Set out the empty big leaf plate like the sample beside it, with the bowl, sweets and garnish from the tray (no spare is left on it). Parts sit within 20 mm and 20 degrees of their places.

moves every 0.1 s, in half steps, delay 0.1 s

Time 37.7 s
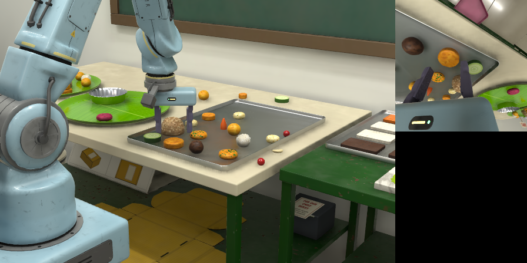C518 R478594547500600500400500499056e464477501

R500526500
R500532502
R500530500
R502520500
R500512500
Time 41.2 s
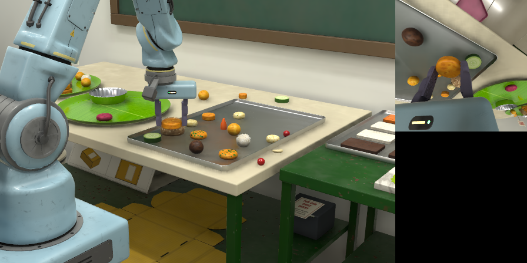C518 R477589553500600500400500494045e462476501

R453488589500476500500
R452492593500474500500
R450498595500474500500
R450504597500474500500
R452510595500474500500
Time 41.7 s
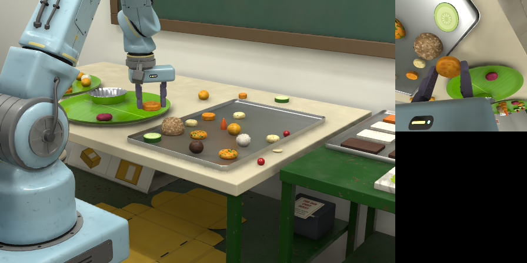C518 R463588578500600500404500470045e460483516

R452516593500474500500
R455528583502478500500
R464538568502482500500
R479544543500488500500
R491544519e508532528
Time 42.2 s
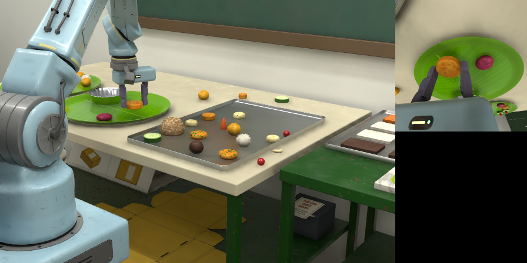C518 R452596598500600499412499453045e458496533

R498532504
R500516500502500500500
R500506498
R500504500500500500506
R500502500
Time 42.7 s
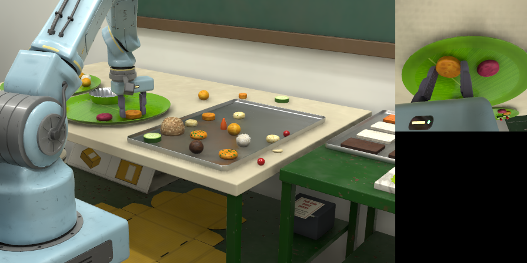C518 R451601598500600500412500452051e459499535

hold
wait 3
R498498498
R498496498
R498486498
R502474498
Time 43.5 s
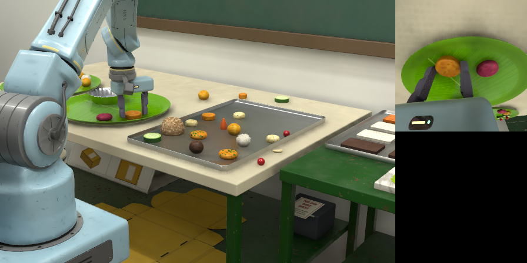C518 R451600598500600500412500452051e459498534

R515458483
R530448462500502500517
R545454443500504500500
R556468431500504500500
R560478426500504500500
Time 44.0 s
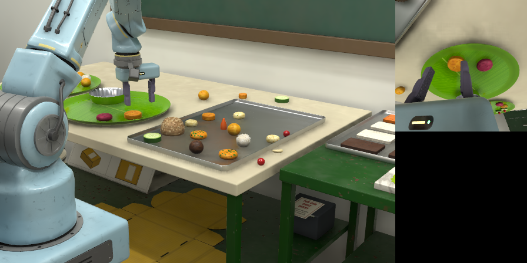C518 R461588587500600500411500454068e462488522

R560482424500506500500
R556490431
R549496441498504500500
R535506456
R524512470500502500500
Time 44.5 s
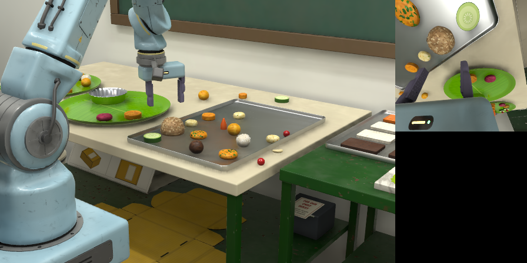C518 R474586571500600500409500458068e466482509

R511514485
R504512496
hold
R500502500
hold
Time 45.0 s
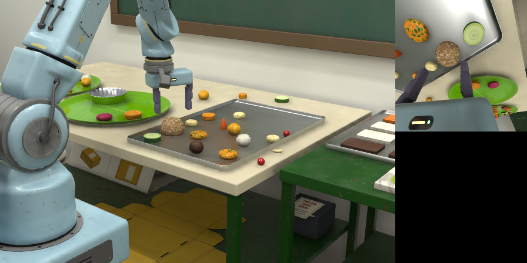C518 R476589568500600500409500458068e467482509

hold
R500512500
R500524500
R500538500
R500544500
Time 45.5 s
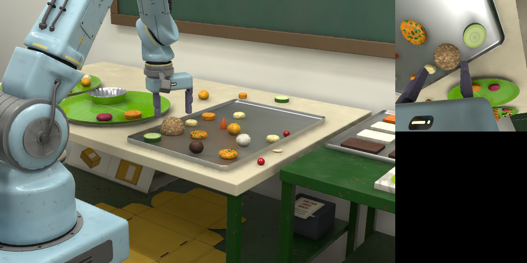C518 R476595568500600500409500458068e469484511

R500540500
R498530500
R500518500
R502510500
R504504502
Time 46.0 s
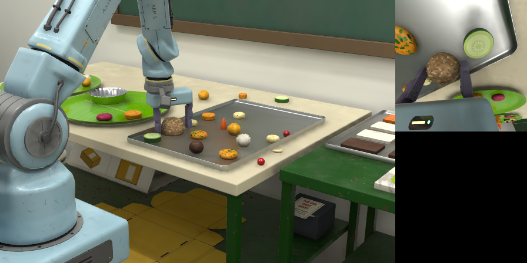C518 R476601568500600500409500458068e470487515

R504502504
R504500502
hold
hold
R500500500500500500492
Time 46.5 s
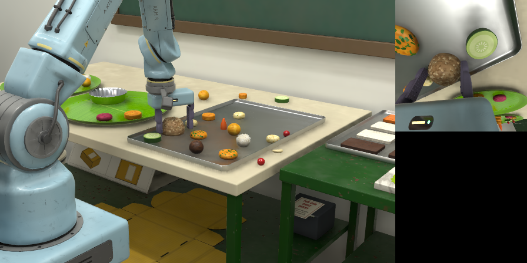C518 R477601568500600500409500458068e471488515

hold
hold
hold
R500500500500500500495
hold
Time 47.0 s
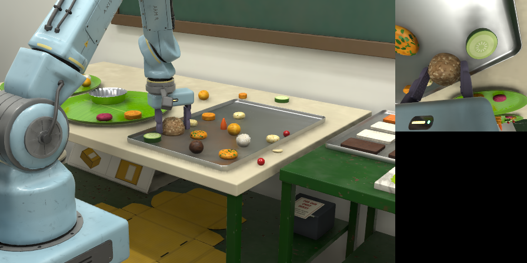C518 R477601568500600500409500458056e471488515

hold
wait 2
R500494500
R500486500
R502476500
R502470502
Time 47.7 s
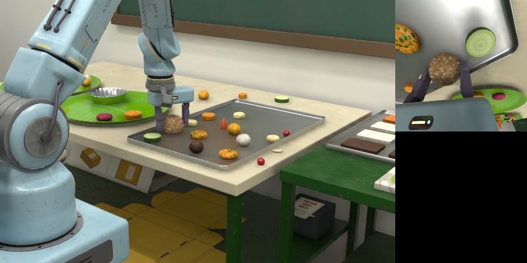C518 R477597568500600500409500458056e470486514

R500470500
R498478500
R500488500
hold
R500500500
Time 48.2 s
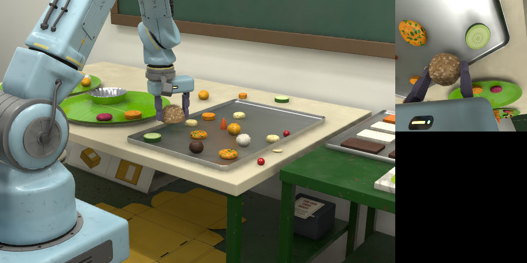C518 R477593568500600500409500458055e469484511

hold
R498498502
R493492510
R483486525
R469486550500498500500
R456488571
R447494581500498500500
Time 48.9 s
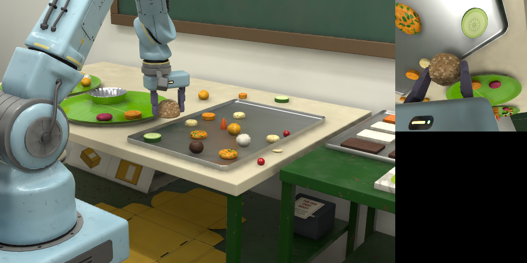C518 R472591576500600500410500457055e466486517

R443498586
R441502590500498500500
R443502590
R443506590502498500500
R445510585
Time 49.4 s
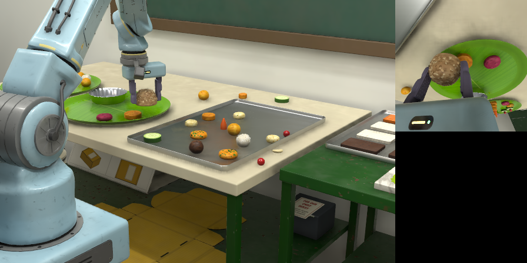C518 R456591600500600500410500456055e458496533

R449518577500498500500
R456526567500498500500
R473534544
R487536521
R496528508e507520512
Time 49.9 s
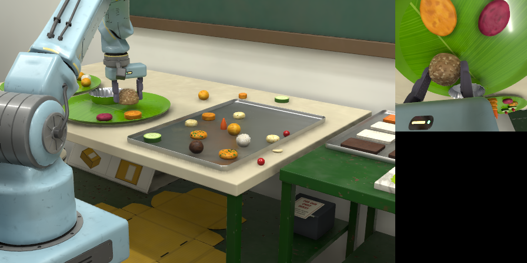C518 R444598617500600500411500455055e452509546

R500514502
R502504498
R500502498500500500506
hold
hold
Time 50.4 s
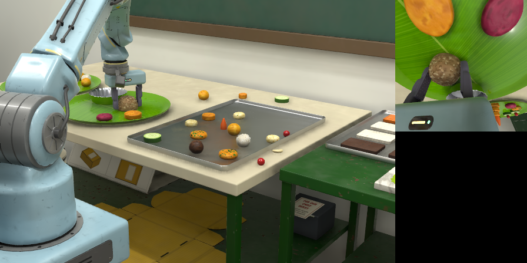C518 R444601617500600500411500455061e454510546

hold
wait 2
R498500500
R496498498
R498486498
R500472498
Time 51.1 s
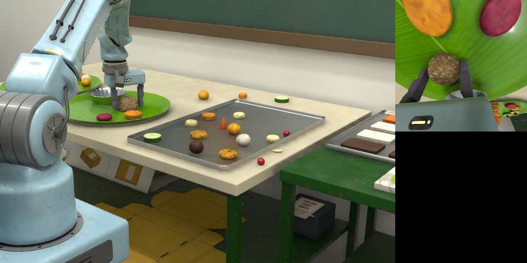C518 R444598617500600500411500455061e453509546

R510454493
R521442485
R546454465
R567478450
R579492441
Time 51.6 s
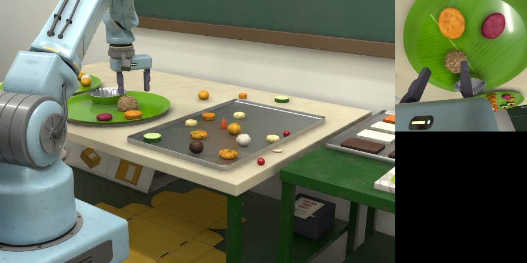C518 R454588610500600500411500455061e458500537

R576496439500500500481
R576498439
R578502439500502500500
R579504441
R577504443
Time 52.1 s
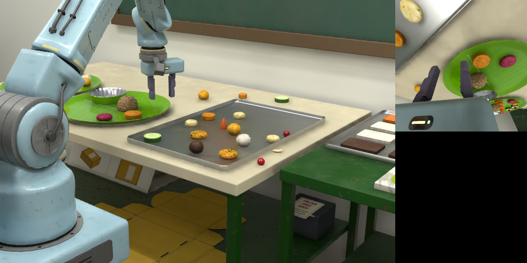C518 R475588594500600500410500456043e469494525

R569508448
R559512452
R544516465
R529518478
R513516489
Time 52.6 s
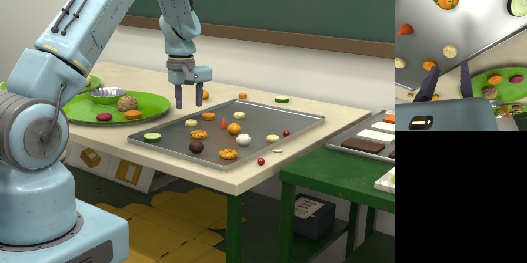C518 R490592583500600500410500456043e476493518

R504512496
hold
hold
hold
R500514500
